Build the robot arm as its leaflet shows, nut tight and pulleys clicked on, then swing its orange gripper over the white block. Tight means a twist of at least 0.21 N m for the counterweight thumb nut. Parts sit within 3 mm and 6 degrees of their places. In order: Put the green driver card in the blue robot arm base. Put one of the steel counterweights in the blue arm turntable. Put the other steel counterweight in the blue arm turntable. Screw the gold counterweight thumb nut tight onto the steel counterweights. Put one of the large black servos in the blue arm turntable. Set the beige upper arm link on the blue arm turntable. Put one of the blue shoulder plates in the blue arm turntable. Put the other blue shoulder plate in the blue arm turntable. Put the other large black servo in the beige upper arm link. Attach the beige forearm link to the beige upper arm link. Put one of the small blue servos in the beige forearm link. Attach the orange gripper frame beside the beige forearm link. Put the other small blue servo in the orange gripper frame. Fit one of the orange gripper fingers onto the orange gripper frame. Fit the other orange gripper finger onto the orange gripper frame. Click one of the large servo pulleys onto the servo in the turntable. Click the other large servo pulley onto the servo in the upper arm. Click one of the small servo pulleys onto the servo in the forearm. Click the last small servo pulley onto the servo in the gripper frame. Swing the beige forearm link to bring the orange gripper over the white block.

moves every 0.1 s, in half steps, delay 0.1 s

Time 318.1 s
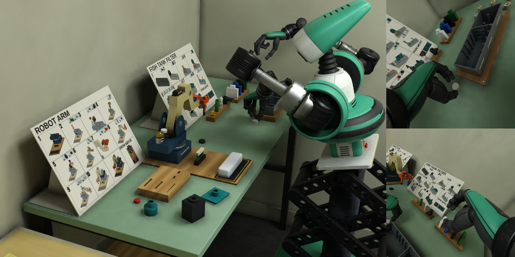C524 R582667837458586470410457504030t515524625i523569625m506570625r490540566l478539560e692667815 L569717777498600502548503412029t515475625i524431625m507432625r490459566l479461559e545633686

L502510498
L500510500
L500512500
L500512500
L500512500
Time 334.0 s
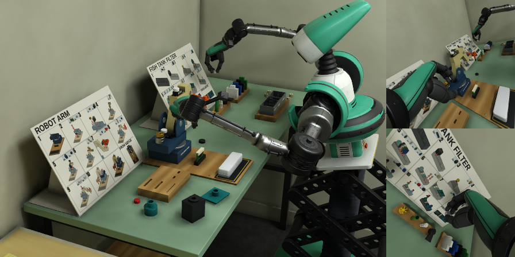C524 R526675803504598518404499528006t516536624i524558625m506556625r490543556l478542551e625644824 L502667646512585552542543420027t514474625i524432625m507432626r490460566l478461559e579667586

R468474391492488503500
R466478391489486505500e448478467
R464482390489484505500
R462484390489482505500
R460490390489482505500
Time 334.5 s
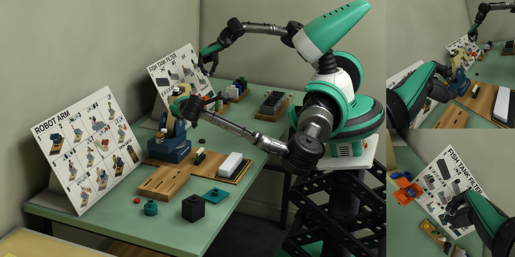C524 R518669774500599511401498517006t516536624i524558625m506556625r490543556l478542551e611639816 L502667646512585552542543420027t514474625i524432625m507432626r490460566l478461559e579667586

R458496391489484505500e445496456
R456502393489486505500e446492450
R455510397491488505500
R455518403494490503500
R460528420496494501500
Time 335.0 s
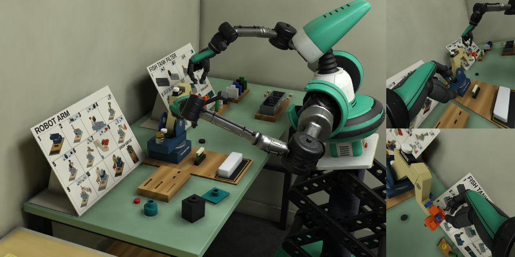C524 R507669747496600502400496504006t516536624i524558625m506556625r490543556l478542551e597638803 L502667646512585552542543420027t514474625i524432625m507432626r490460566l478461559e580666586

R471530446
R484526472
R493516489
R499506496
R500502498500500502500
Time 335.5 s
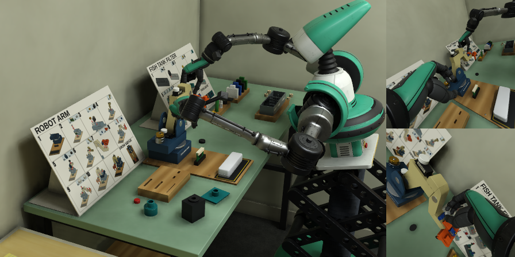C524 R502675737496600501400496502006t516536624i524558625m506556625r490543556l478542551e589640795 L502667646512585552542543420027t514474625i524432625m507432626r490460566l478461559e580667586

hold
Rt499510496
hold
hold
R500502502498500502500
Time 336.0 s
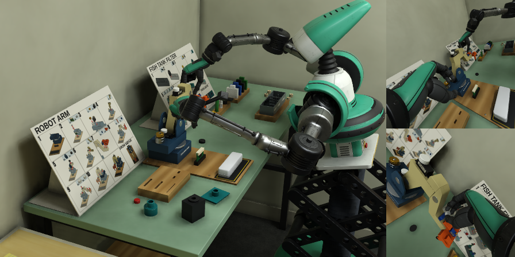C524 R501676736495600501400495502007t515536624i524558625m506556625r490543556l478542551e589641795 L502667646512585552542543420027t514474625i524432625m507432626r490460566l478461559e580667586

R500504502496500501500
R500506502496500501500
R500506500
R500508500
R500508500t501510497m500495497
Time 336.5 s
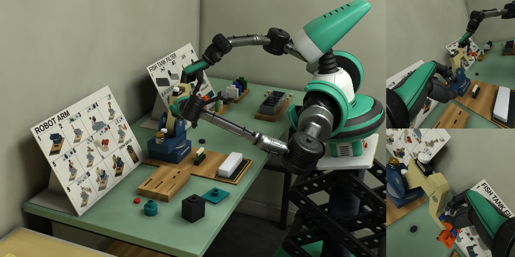C524 R501677737494600498400494502007t515536624i524558625m506556625r490543556l478542551e590642796 L502667646512585552542543420027t514474625i524432625m507432626r490460566l478461559e580667586

R502506500
R502506500e502494500
R500506500
R500506500
R500506500
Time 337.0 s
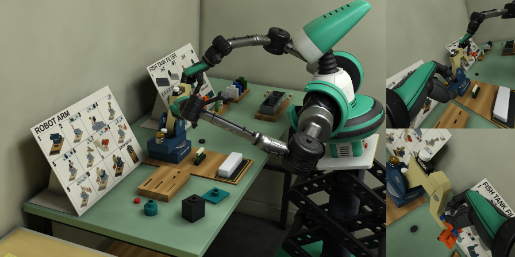C524 R501678737494600498400494502007t515535624i524558625m506556625r490543556l478542551e590641796 L502667646512585552542543420027t514474625i524432625m507432626r490460566l478461559e579667586

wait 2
Rt501509498m500496499
Rt500503499i500498499m500498499
Rt500499500i500501500m500501500
Ri500502500
Rt500499500i500502500m500502500
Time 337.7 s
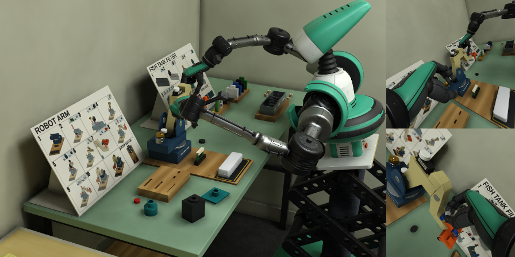C524 R501679737494600498400494502008t515534624i524558625m507557625r490543556l478542551e590642797 L502667646512585552542543420027t514474625i524432625m507432625r490460566l478461559e580667586

Rt500498500i500503500m500503500
Rt500496500i500503500m500504500
hold
Rt500496500
Rr500500501
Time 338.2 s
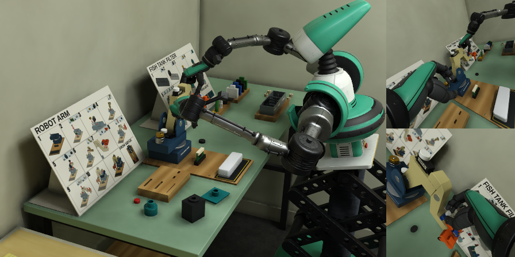C524 R501679737494600498400494502015t515532624i524562625m506561625r490543556l478542551e590642797 L502667646512585552542543420027t514474625i524432625m507432626r490460566l478461559e580667586

R500496502i500501500m500502500r500499502l500499502
R504474503
R507450509500504500500
R528438532500510500500r500500502l500500502
R551444557500514500500r500499504l501499504
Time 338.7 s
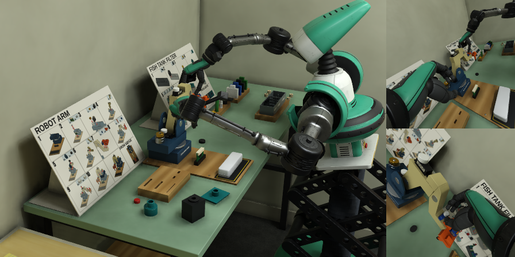C524 R502675737494600499400494503019t515530624i524563625m507563625r490541558l478541553e590640796 L501667646512585552542543420027t514474625i524432625m507432626r490460566l478461559e579667586

R568462578500518500500r500500504e561482559
R575480589500522500500i500501500r500500504l501499504e574488566
R578496591500528498500t500500501r500500503
R579504589500532498500
R577510585501536496500m500501500r500500502l500500502
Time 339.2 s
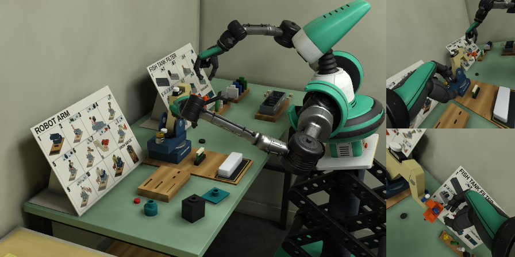C524 R517666756493600499402494520019t515529624i524564625m507564625r490541564l479539558e605637810 L502667646512585552542543420027t514474625i524432625m507432626r490460566l478461559e580667586

R572512582501538496500l500500501e567506541
R566514578501540496500r500499501e558502530
R561516571500542498500r500499501e553504525
R556514564500542498500
R552516560500542498500
